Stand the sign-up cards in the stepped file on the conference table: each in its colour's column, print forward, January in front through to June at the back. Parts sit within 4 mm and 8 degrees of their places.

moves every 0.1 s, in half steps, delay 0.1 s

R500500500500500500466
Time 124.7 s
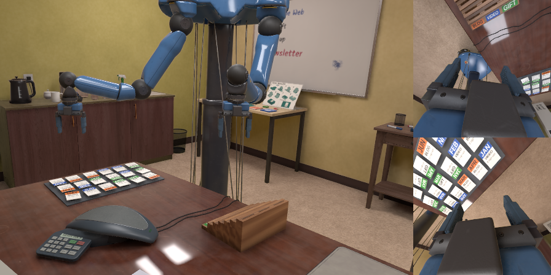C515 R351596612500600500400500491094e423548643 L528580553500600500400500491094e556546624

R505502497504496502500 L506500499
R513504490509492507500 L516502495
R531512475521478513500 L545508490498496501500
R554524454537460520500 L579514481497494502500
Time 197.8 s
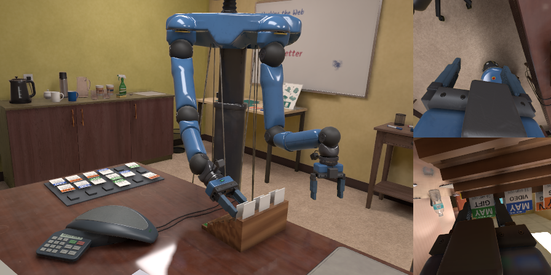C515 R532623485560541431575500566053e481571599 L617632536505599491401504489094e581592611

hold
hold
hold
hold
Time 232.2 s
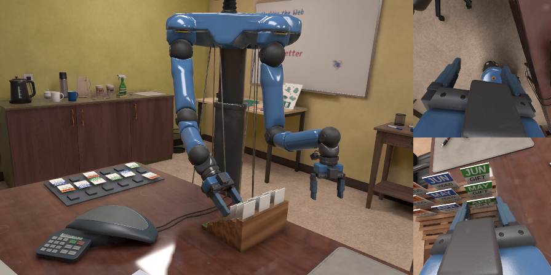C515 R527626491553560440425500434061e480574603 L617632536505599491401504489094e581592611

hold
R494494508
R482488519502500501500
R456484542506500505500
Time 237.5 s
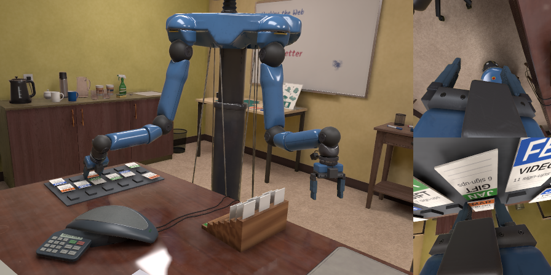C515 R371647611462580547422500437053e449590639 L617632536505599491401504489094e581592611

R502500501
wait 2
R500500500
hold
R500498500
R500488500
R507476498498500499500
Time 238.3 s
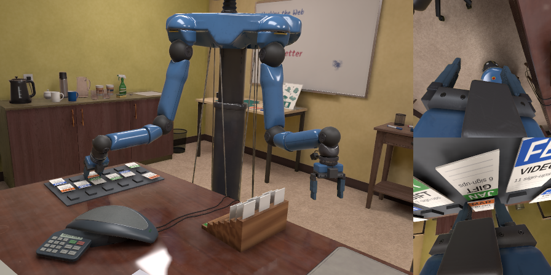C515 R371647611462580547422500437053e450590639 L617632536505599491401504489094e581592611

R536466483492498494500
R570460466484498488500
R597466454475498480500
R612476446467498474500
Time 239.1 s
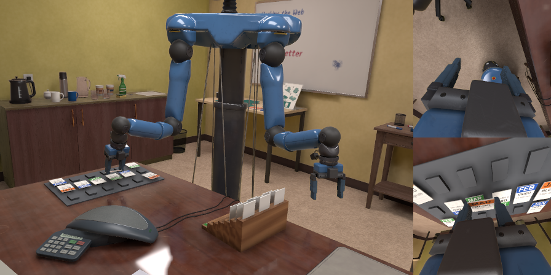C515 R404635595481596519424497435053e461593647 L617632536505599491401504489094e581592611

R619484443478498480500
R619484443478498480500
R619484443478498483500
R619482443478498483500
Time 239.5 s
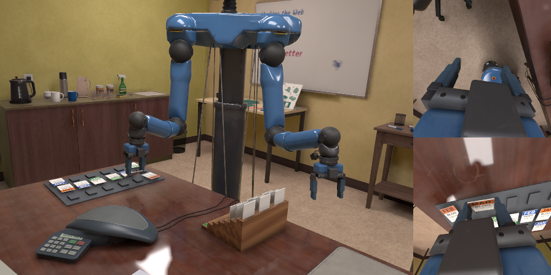C515 R430631582494600502425496434053e466594651 L617632536505599491401504489094e581592611

R620484445479498481500
R619484443481498482500
R619484443480498484500
R619482443480498484500
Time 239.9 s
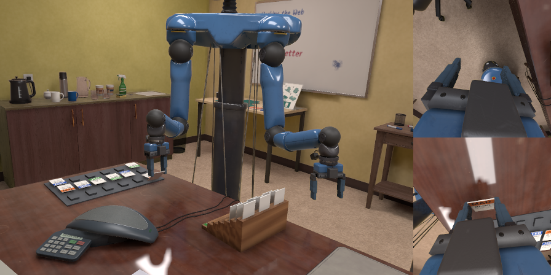C515 R459627568507599485426495433053e468594652 L617632536505599491401504489094e581592611

R619482443480500484500
R619482443479500481500
R619484443479498481500
R620484442478498483500
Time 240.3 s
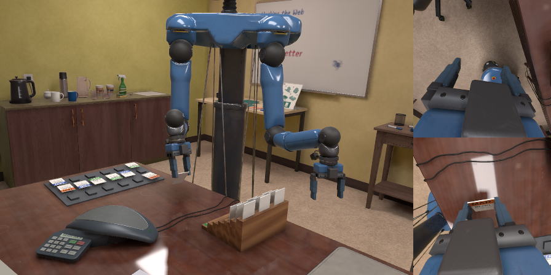C515 R485623556519594470425494434053e470594649 L617632536505599491401504489094e581592611

R620482442476498481500
R620482442476498481500
R619484443475498480500
R620484442473498479500
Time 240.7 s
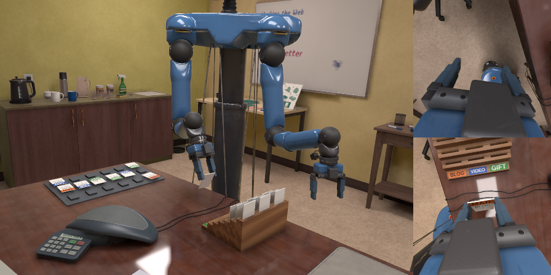C515 R508620545529586457426492434053e472593644 L617632536505599491401504489094e581592611

R620484442472496478500
R618484441470496476500
R612490443473498479500
R603498447480500484500
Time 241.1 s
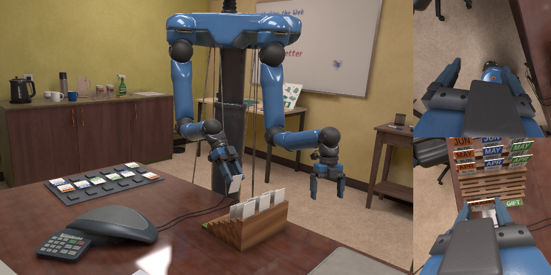C515 R537617531544567441426490434053e479591636 L617632536505599491401504489094e581592611

R580510456487500490500
R554518467
R528518481
R508512493
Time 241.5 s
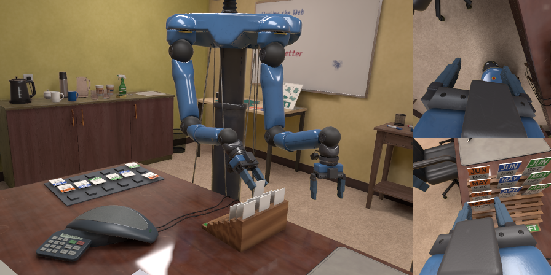C515 R553619522548560436425490434053e485588629 L617632536505599491401504489094e581592611

R500506500
hold
hold
hold
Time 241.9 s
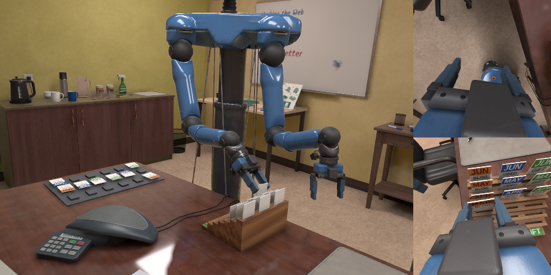C515 R553620522548560436425490434053e485588629 L617632536505599491401504489094e581592611

R500510500
R499520502
R499520502
R502514501501500498500
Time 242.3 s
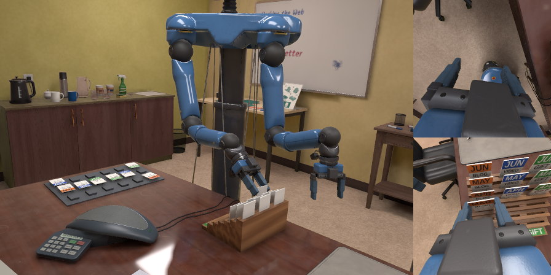C515 R553624522548560436425490434053e485588629 L617632536505599491401504489094e581592611

R500516500505500494500
R497518498509500492500
R495518496509500492500
R495516496506500492500
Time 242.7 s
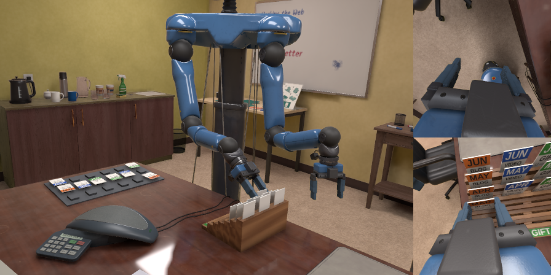C515 R553627522551560438425496434053e485587628 L617632536505599491401504489094e581592611

R498512499
R499506502501500498500
hold
hold
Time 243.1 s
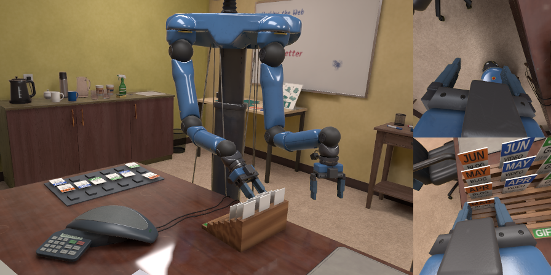C515 R553629521553560440425500434053e485587628 L617632536505599491401504489094e581592611

hold
R500500500500500500510
R500500500500500500507
hold
hold
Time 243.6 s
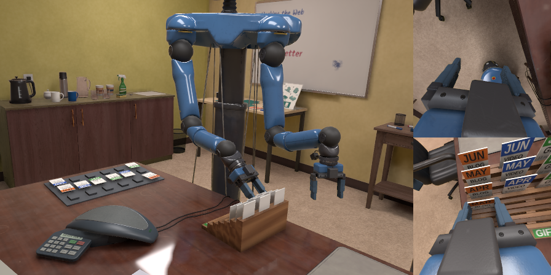C515 R553629521553560440425500434053e485587628 L617632536505599491401504489094e581592611

hold
hold
hold
hold
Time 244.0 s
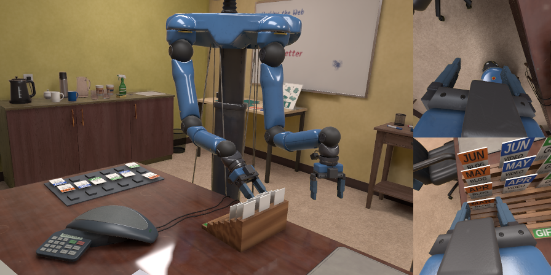C515 R553629521553560440425500434060e485587627 L617632536505599491401504489094e581592611

hold
R494494508
R481488518
R456478534499500502500
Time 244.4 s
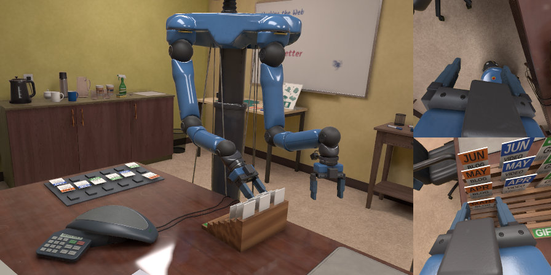C515 R551628523553560440425500434060e483588630 L617632536505599491401504489094e581592611

R430470547499500504500
R404478547500502510500
R386490537499502514500
R378500531501502518500
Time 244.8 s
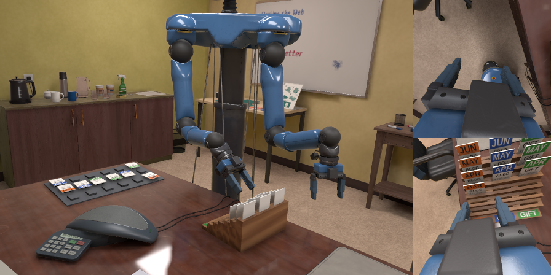C515 R537624531550562439425496434060e477592640 L617632536505599491401504489094e581592611

R378504531502502520500
R376506534504502521500
R376508537504502521500
R378508541507504521500
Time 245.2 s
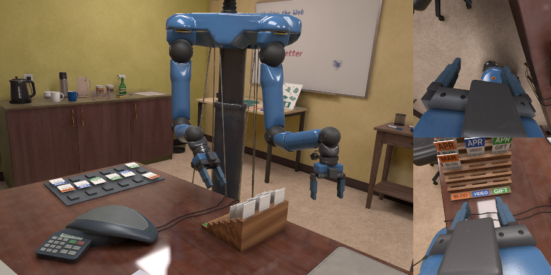C515 R507624539538570440425485435060e470594654 L617632536505599491401504489094e581592611

R380510545508504519500
R382512549509504520500
R384512553511504519500
R386512557512504517500
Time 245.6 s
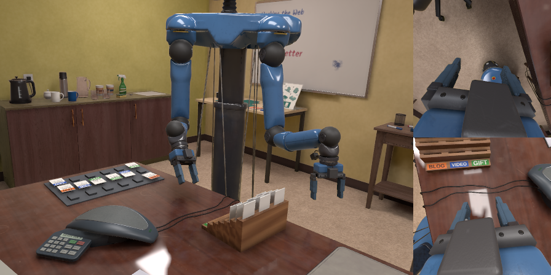C515 R484626548528577443426479436060e469594661 L617632536505599491401504489094e581592611

R386512563513504516500
R390512568514504514500
R393512571516504512500
R398514577517504511500
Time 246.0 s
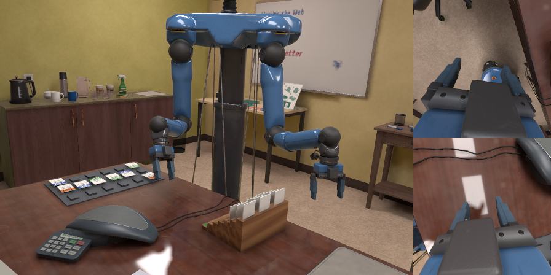C515 R459628562517585450427477436060e472594667 L617632536505599491401504489094e581592611

R400512581517506508500
R403512587516506505500
R408512590518504504500
R414514595517504501500
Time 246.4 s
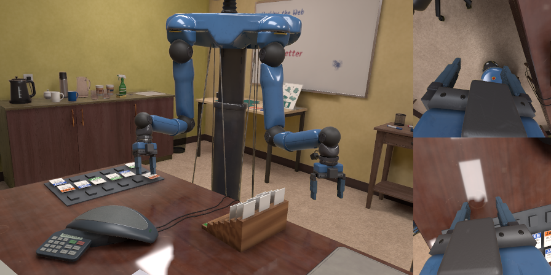C515 R435631583511591461426481436060e477593667 L617632536505599491401504489094e581592611

R420514598517504498500
R427512603517504495500
R431512606513502493500
R440516605510500490500
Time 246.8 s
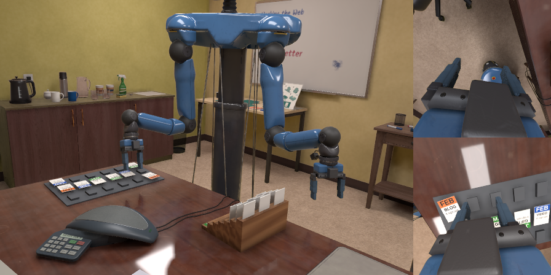C515 R418634605513595471424491436060e477594663 L617632536505599491401504489094e581592611

R449520597509500489500
R463530570506502492500
R473538540504504495500
R486530517
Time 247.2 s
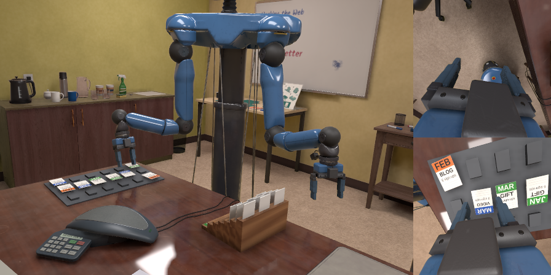C515 R409639622520595475423499436060e473594659 L617632536505599491401504489094e581592611

R493516505
hold
hold
R500500500
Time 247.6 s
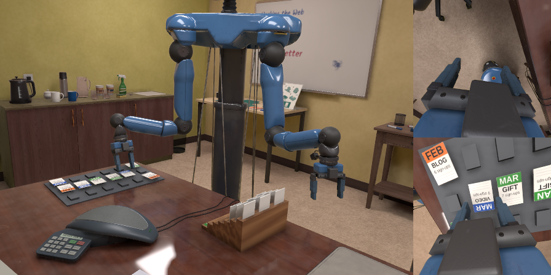C515 R407642624520595476422500437060e472594659 L617632536505599491401504489094e581592611

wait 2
R498504499
R497510500
R499518502
R500522500500500500489
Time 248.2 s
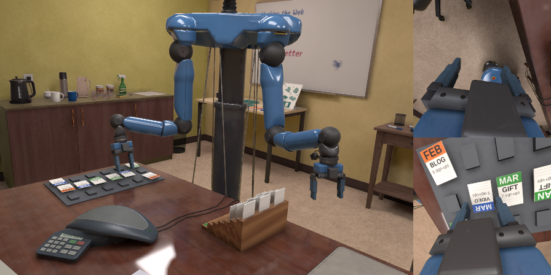C515 R407644624520595476422500437060e472594659 L617632536505599491401504489094e581592611

R500516500
R500508500
hold
hold
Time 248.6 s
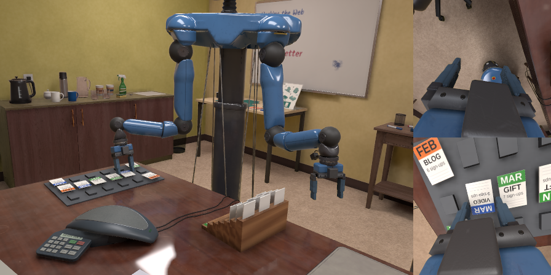C515 R407647624520595476422500437060e473594659 L617632536505599491401504489094e581592611

hold
hold
R500500500500500500495
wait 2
R500488500
R504474498
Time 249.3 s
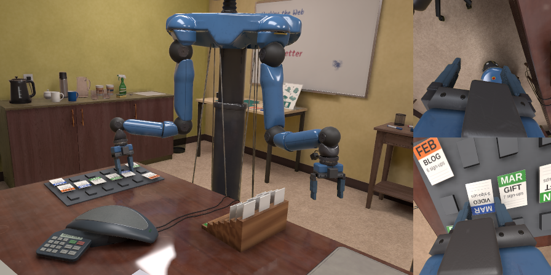C515 R407647624520595476422500437053e473594659 L617632536505599491401504489094e581592611

R523456480502506497500
R547442460505516494500
R566444445508532486500
R579454435509548479500
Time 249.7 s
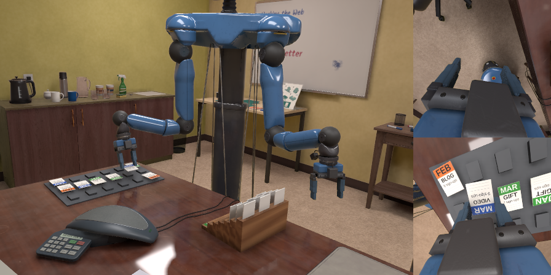C515 R416635616521595477415506448053e476594661 L617632536505599491401504489094e581592611

R584462429507556472500
R587464426504556470500
R589466423503556467500
R593468421501556463500
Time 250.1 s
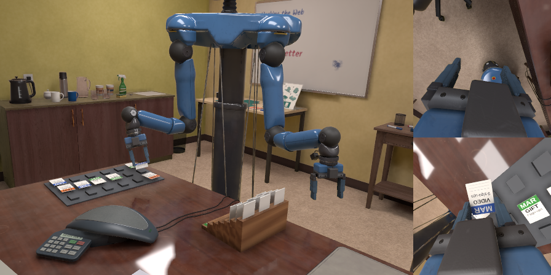C515 R433628602528592472404524483053e478593664 L617632536505599491401504489094e581592611

R596468418500554462500
R597468416501550460500
R597470416505548455500
R596472418504546452500
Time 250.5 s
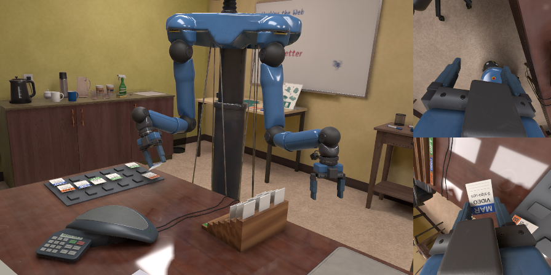C515 R457621582542582460419553525053e476593669 L617632536505599491401504489094e581592611

R596474418507544452500
R597474416510544449500
R597474416511542447500
R596476418514540447500
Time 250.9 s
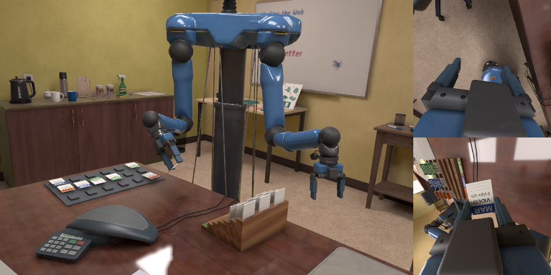C515 R478615563554567450456574551053e472594667 L617632536505599491401504489094e581592611

R594480416518540445500
R594482416522540443500
R594482416523540442500
R593484415524540440500
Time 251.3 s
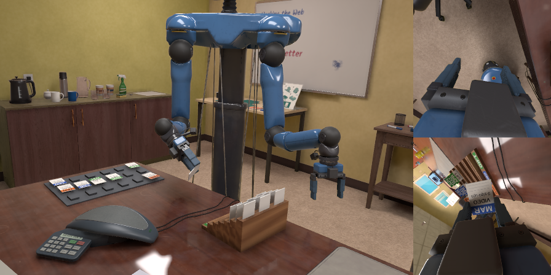C515 R497611548562553443499574568053e469594661 L617632536505599491401504489094e581592611

R593490415528542438500
R593494415530542437500
R591500414531542438500
R588506414533540439500
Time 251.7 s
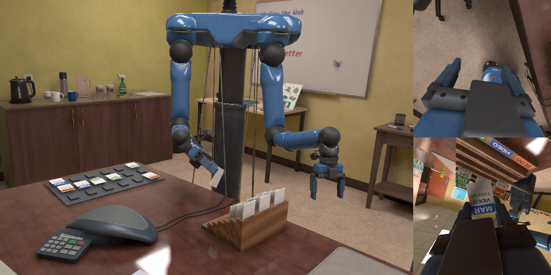C515 R520610527564536432555540573053e471593646 L617632536505599491401504489094e581592611

R583518421528532451500
R576528427522522466500
R557534443512512482500
R535538462
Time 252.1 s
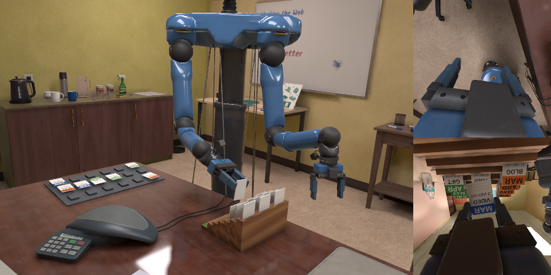C515 R537615511561530427574511566053e477589631 L617632536505599491401504489094e581592611

R516530480
R503516492502500501500
hold
hold
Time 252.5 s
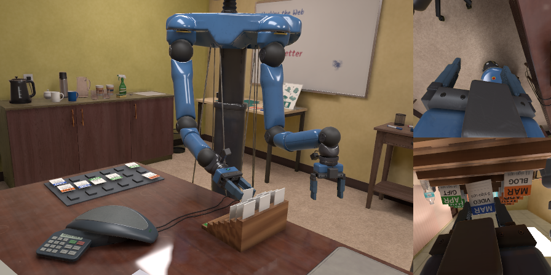C515 R539619509560531427575510566053e479588627 L617632536505599491401504489094e581592611

hold
R500510500
R499520502
R500520503
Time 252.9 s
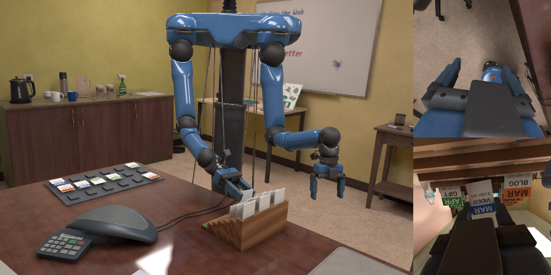C515 R539621509560531427575510566053e479588627 L617632536505599491401504489094e581592611

R502516501501500498500
R500518500507500495500
R495518496510500490500
R495520496509500489500
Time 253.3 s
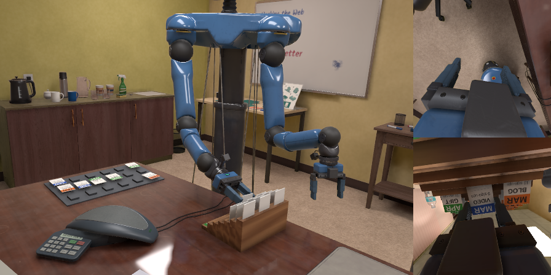C515 R539625509562532428575504566053e479587625 L617632536505599491401504489094e581592611

R495518496506500492500
R497510498
R500504500
R499504502
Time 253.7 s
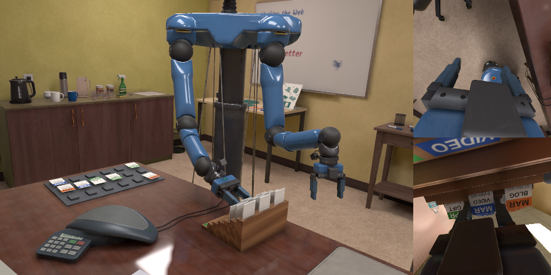C515 R538628508563531429575500566053e479586623 L617632536505599491401504489094e581592611

hold
hold
R500500500500500500510
R500500500500500500508
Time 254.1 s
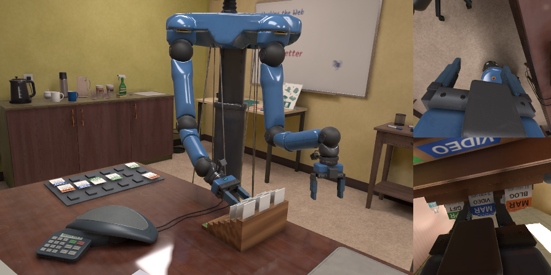C515 R538628508563531429575500566053e479586623 L617632536505599491401504489094e581592611

hold
hold
hold
R500500500
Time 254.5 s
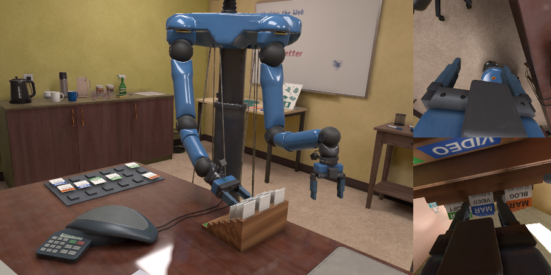C515 R538628508563531429575500566063e479586623 L617632536505599491401504489094e581592611

hold
hold
hold
hold
